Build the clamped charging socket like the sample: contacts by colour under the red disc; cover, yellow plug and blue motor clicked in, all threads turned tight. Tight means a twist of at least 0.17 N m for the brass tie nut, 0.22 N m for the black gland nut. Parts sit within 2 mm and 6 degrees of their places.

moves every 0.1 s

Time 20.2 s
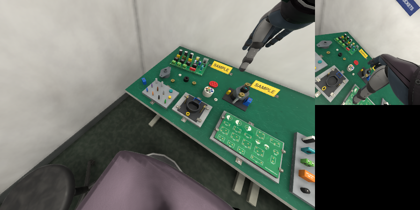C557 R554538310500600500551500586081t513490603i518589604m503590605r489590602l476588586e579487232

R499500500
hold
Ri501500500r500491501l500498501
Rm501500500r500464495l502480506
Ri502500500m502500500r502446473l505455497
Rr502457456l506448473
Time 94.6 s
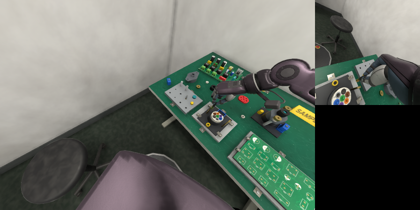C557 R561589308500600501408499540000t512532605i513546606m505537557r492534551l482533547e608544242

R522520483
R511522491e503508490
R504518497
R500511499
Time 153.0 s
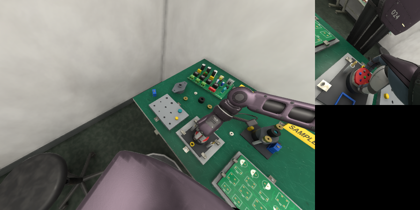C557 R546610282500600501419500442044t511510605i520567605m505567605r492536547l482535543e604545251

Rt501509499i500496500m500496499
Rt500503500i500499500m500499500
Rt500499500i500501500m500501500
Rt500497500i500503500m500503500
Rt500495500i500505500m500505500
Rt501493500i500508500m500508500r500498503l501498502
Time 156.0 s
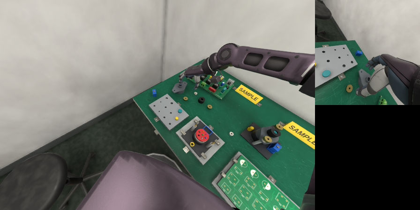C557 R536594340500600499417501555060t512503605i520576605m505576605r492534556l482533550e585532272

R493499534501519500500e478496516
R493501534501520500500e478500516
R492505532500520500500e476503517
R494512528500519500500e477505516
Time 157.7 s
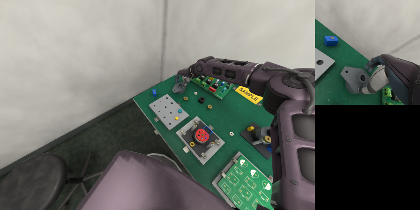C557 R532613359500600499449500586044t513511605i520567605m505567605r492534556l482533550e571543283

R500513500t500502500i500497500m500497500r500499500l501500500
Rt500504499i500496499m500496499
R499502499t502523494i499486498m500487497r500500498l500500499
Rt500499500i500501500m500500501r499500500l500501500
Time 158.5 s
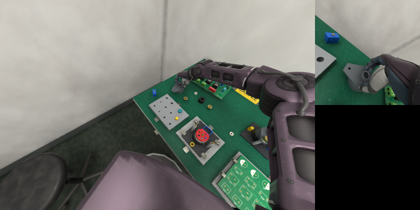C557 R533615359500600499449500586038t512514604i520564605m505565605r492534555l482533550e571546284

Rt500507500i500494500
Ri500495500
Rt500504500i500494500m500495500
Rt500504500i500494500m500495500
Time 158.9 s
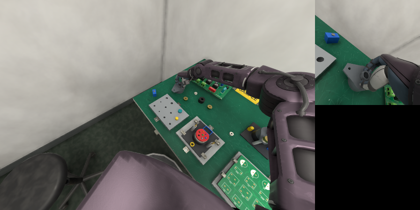C557 R533615359500600499449500586024t513521605i520557606m505557605r492534555l482533550e571546284

Rt500504500i500496500m500495500
Rt500504500i500501500m500494500
Rt500501500i500497500m500499500
Rt500507498i499493498m500497498r500500499l500500499
Rt501513496i499491498m500494497r500500497l501500498
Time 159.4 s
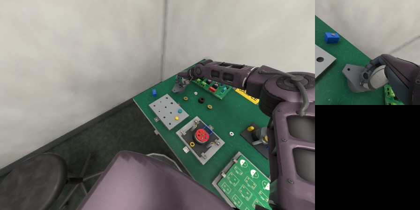C557 R533615359500600499449500586019t513523605i520554606m505554606r492534555l482533550e571546284

R500494499i499493498
R500483500t501514496i499493498m500494498l501500498
R499469500r500500498l501500498
R498457499i499492498m500493498r500500498e503472494
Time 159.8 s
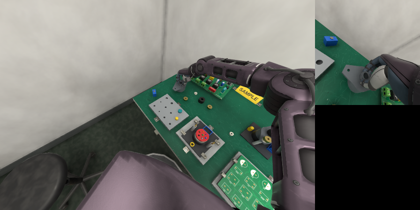C557 R533609359500600499449500586017t512524604i520554606m505554605r492534552l483533548e572542283

R499451496501497500500t502514496m499493497r500500498l500500498e506471492
R501452490500491499500t502516495i498491497m499492497r500500498l500500498e512478488
R503462480500485500500t503518494i498490497m499491496r500500498e519487486
R505475471500481500500r500500498l500500498
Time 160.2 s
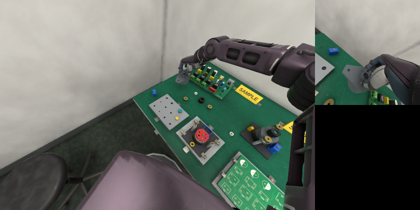C557 R533591355500600500440500580017t512524604i520553606m505553605r492533550l482533545e577533279

R506487464500480500500r500501498
R506495461500480500500l500501499
R506499460499479500500
R506501460499479500500
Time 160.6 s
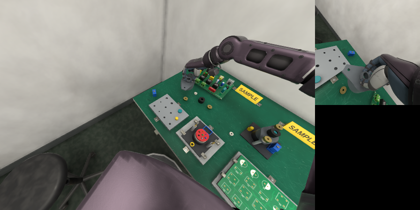C557 R536587340500600501420500560017t513524604i520553606m504553605r492534548l482534544e587534270

R506501460499480500500r499501499l500501499e521507480
R507501460500480500500e520505479
R506500460500479500500
R506500459499479500500
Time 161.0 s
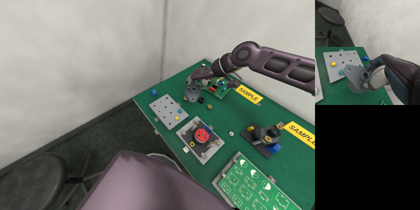C557 R539587324500600501406500535017t513524604i520554606m504553605r491535547l482535543e596536262

R506501460499480500500
R506501460499480500500
R506501461499480500500
R506501461499479500500e511502482
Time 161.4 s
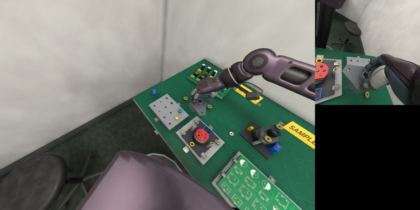C557 R542587308500600501400500507017t513524604i520554606m504553605r491535547l482535543e602539254

R506501460499479500500
R506500460499479500500t501517494i498489496r500501500
R505503461499480500500
R505508462499480500500e507503485
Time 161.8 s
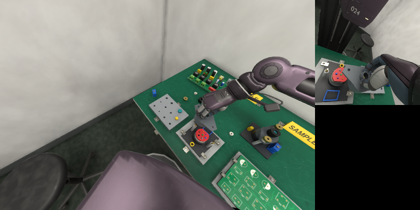C557 R545588292500600501402500478017t513524604i520553606m504553605r491536547l482535543e606540247

R504513469499482500500e504499490
R503517479499485500500e501500497
R501518489499489500500
R500517494500493499500
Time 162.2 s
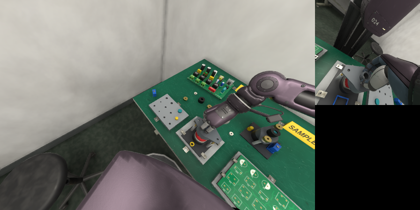C557 R547594283499600500409500458017t512524604i520553605m504553605r491536547l482535543e607541245

R499512497500497499500
hold
hold
hold
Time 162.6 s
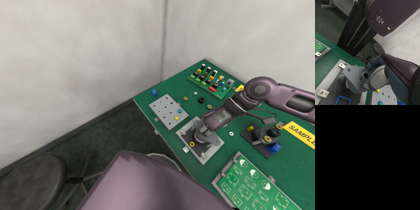C557 R547597282500600500411500455017t512524604i520553605m504553605r491536547l482535543e607543245

R499500501499501500500
R499501501498503500500
R498502501497503500500
R498503501498502500500t502518494i499490497m501493497
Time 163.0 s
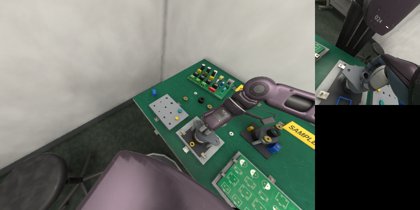C557 R547598283500600497409499458017t512524604i520553605m504553605r491536547l482535543e607543245

R499505500
R499505500
R499505500
R499505500
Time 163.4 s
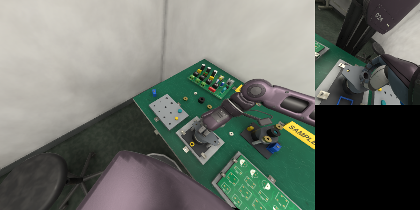C557 R547600283500600497409499458017t512524604i521553606m506553605r491536547l482535543e607544246

R499505500
R499505500
R499505500
R499505500
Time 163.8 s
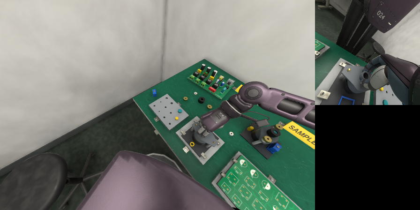C557 R547602283500600497409499459017t512524604i521553606m506553605r491536547l482535543e607546246

R499504500
hold
hold
hold
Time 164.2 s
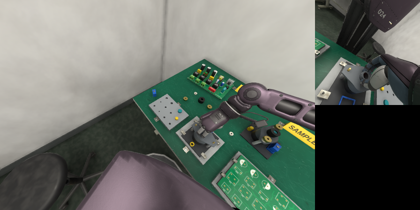C557 R547603283500600497409499459017t513524604i521553606m506553605r491536547l482535543e607546246

R499501499
R499503499
R499504500
R499505500t503518494m499492497
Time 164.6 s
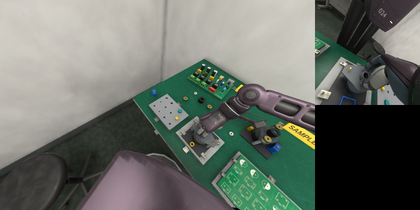C557 R547604283500600497409499459017t513524604i521553606m506553605r491536547l482535543e607547246

R499505500
R499507500
R499508500
R499510500t502518495
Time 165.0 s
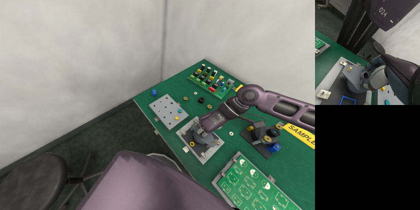C557 R547605283500600497409499459016t513524604i521552605m505553605r491536547l482535543e607548247

R499511500
R500513500e500504501
Re500504501
R500512500
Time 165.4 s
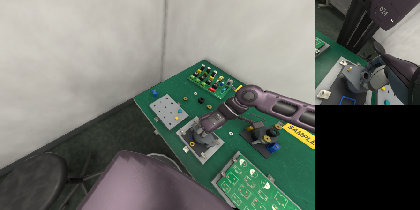C557 R547605283500600498409499458016t513523604i521552605m505552605r491536547l482535543e607547247

R500506500
R500501500
R500499500
hold
hold
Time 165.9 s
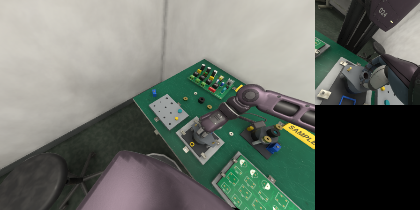C557 R547605283500600497409499458016t513524604i521553606m505553605r491536547l482535543e607547246

hold
Rt501509498i499495499m500496499
Rt500499500i500499500m500499500
Rt500498500i500502500m500502500
Rt500496500i500504500m500504500
R499501500t500495500i500507500m500506500r500500501l500500501
Rt500497500i499506500m500505500r500499504l501498502
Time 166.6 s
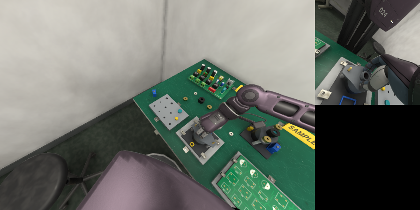C557 R547605283500600497409499458026t513519604i521559606m505558605r491536548l482535543e606547246

Rt500499500i499503500r500499503l500499504
Rm500501500r500499505l500499503
R499495500r500500503
R499487500l500500501
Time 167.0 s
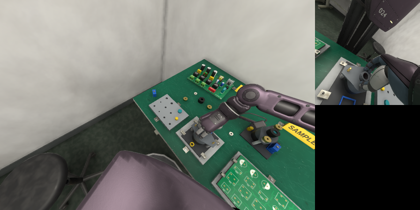C557 R547604283500600497409499458029t512519605i520560606m505560605r491535553l482533547e606547246

R499481500r500500502l501500501
R499479500l501500501
R499484500l500500501e500489498
R499492500l500500501
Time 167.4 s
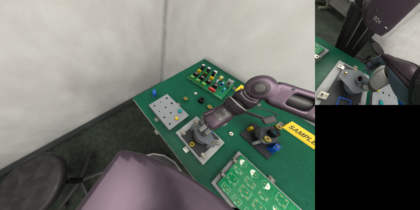C557 R547596283500600497409499458029t512519605i520560606m505560605r492535554l482533548e607543245

Rr500499501l500500501
Rl500500501
hold
Rl501500501
hold
R498501500
hold
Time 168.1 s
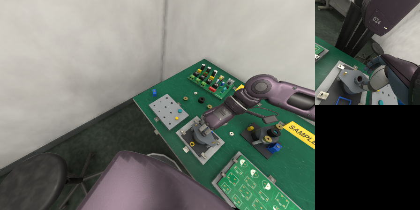C557 R547596283500600497409499458029t512519605i520560606m505560605r492534555l482533550e606542245

hold
hold
B496501495
B485502482
B469505464
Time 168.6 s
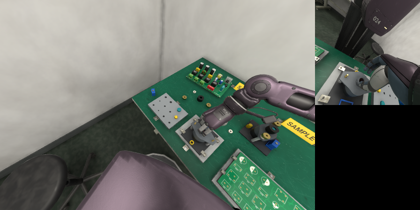C557 R546596282500600497409498458029t512519605i520560606m505560605r492534555l482533550e606542247

B456508448
B448510437
B447510436
B452509443
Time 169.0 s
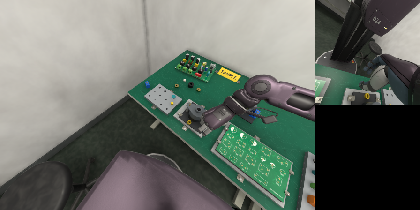C557 R546596283500600497409499458029t512519605i520560606m505560605r492534555l482533550e608542251

B463507456
B479503474
hold
hold
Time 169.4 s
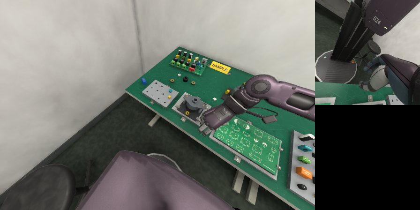C557 R547596283500600497409499458029t512519605i520560606m505560605r492534555l482533550e607542246

hold
hold
hold
hold
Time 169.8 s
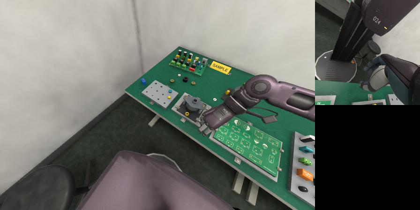C557 R547596283500600497409499458029t512519605i520560606m505560605r492534555l482533550e607542246

hold
hold
R495500508501501500500
R490500516503503501500
R483501527505505502500
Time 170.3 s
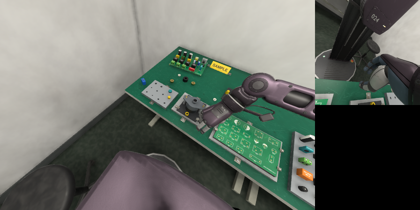C557 R545596286499600499408499460029t512519605i520560606m505560605r492534555l482533550e605542248

R479501534506507502500
R476501540507508502500e486500525
R475501544508509502500e484499526
R474501545509509502500e481501528
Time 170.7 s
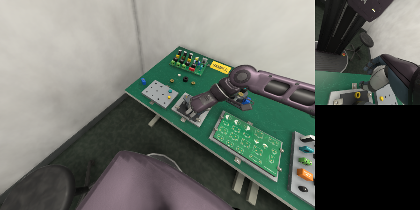C557 R536597302497600508405499470029t512519605i520560606m505560605r492534555l482533550e600543258

R474501544509509502500e480502527
R473501544509509502500e479502526
R473501545509509502500e477502526
R474501544509509501500
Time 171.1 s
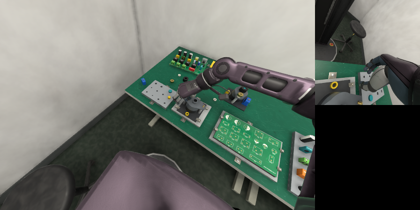C557 R526597320496598520402499482029t512519605i520560606m505560605r492534555l482533550e591544268

R474503543509509501500
R477512538509508500500
R481521531508508500500
R487526520506506500500
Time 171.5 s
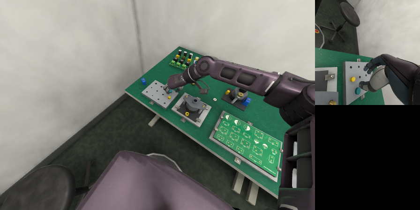C557 R517602336498595531400500493029t512519605i520560606m505560605r492534555l482533550e582547277

R494525509504504500500e494510504
R498520502
R500514499
R499508499
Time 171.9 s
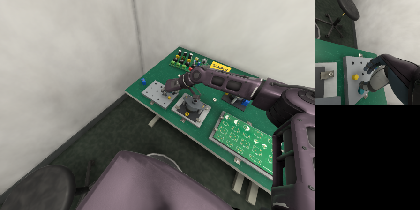C557 R515611339499594534400500497029t512519605i520560606m505560605r492534555l482533550e580552278

hold
hold
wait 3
R500499500
hold
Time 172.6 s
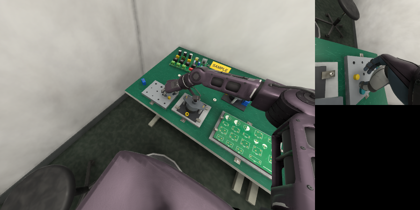C557 R516612339499594534400500497029t512519605i520560606m505560605r492534555l482533550e580552278

hold
hold
R499506499
R499512499
R499514499
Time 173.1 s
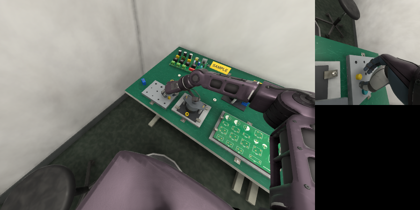C557 R516615339499594534400500497029t512519605i520560606m505560605r492534555l482533550e580554278

R499512499
R498511499
R498509499
hold
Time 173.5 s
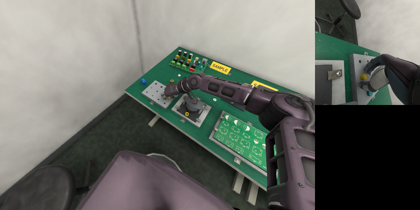C557 R515619339499594534400500497029t512519605i520560606m505560605r492534555l482533550e579557279

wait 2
Rt500505500i500494500m500495500
hold
Rt500505500i500493500m500495500
Rt500504500i500493499m500495500
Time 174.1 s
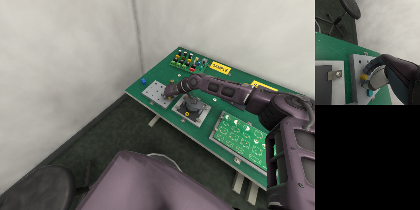C557 R515619339499594534400500497020t513523605i520555606m505555605r492534555l482533550e579557279

Rt500504500i500493499m500495500
Rt500504500i500493500m500495500
Rt500501500m500494500
Rt500499500i500492499m500494500
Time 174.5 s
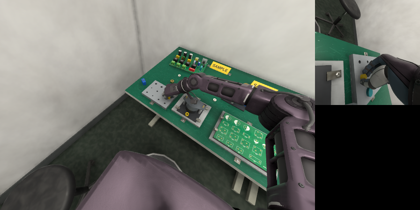C557 R515618339499594534400500497013t513526605i520552607m505550606r492534555l482533550e579557279

Rt500502499i500491498m500499499
Rt500509498i499493498m500498498
R501502500t501516495i499496498m500496497r500500498l500500498
Rt502519494i499495498m500493497
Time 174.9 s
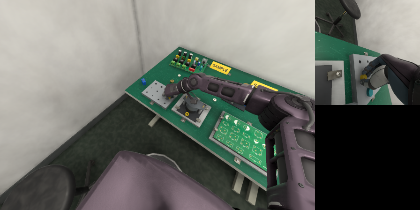C557 R515618339499594534400500497009t512526605i520547606m505549605r492534555l482533549e579557279

R500496500i499494497r500500497
R500487500t502516495i499492497l501500498
R500472500t502513496i498493498r500500498
R500458499t501510497i498494498m499494497r500500498l501500498
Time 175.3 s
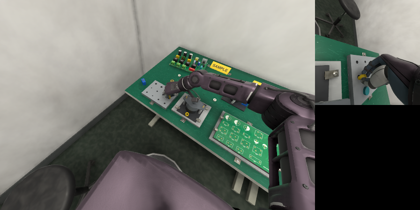C557 R515613339499594534400500497006t513530604i521546605m506549606r492534552l483533547e580554278

R503453494500503500500i499497499m499492496r500500498l500500498
R509453486500510500500r500500498e516457486
R518464476500516500500r500500498l500500498e523452476
R527479465500519500500t501510497i499496499m499491496r500500498e526452467
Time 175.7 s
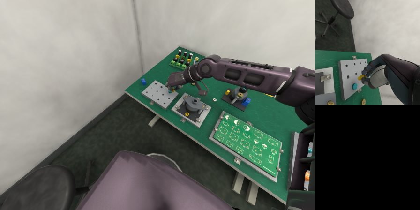C557 R520596334503594534400500509006t513529604i520546605m506549606r492533550l482533545e586538273

R532494459500519500500t502512496i499495498m499491495r500501498l500501499
R534501457500519500500t502513496i498495498m499490495l500501499
R529512462499519500500e522489468
R521526469499518500500t501513495i499495498m500489494r500501499l500501499e523520477
